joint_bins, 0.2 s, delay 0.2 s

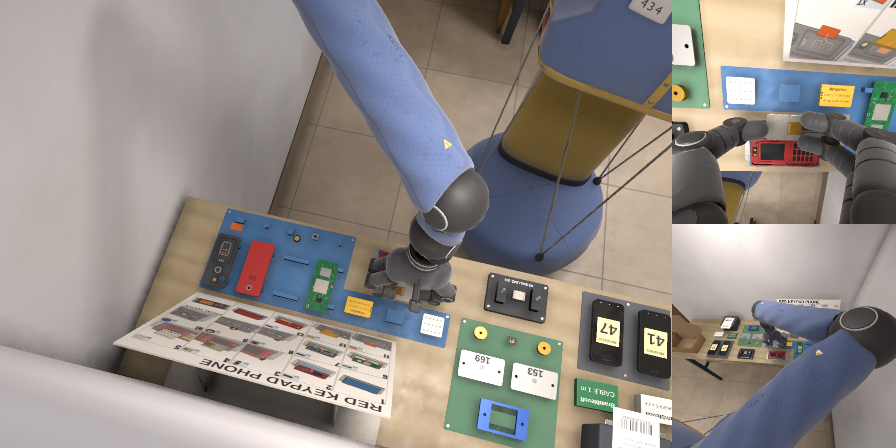R joints 114 38 -125 113 -64 3 -121, 734 -229 56, 10 -2 -99, 22 -98 5, 36, tips 0 -30 159, 15 28 160, -15 28 160. Torso joints 615. Base. Camera 1007 -214 1012, -33 -20 -92, -46 89 -3

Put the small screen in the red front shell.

125 127 128 128 126 134 129 35 128 128 128 128 128 128 128 128 128 128 128 128 128
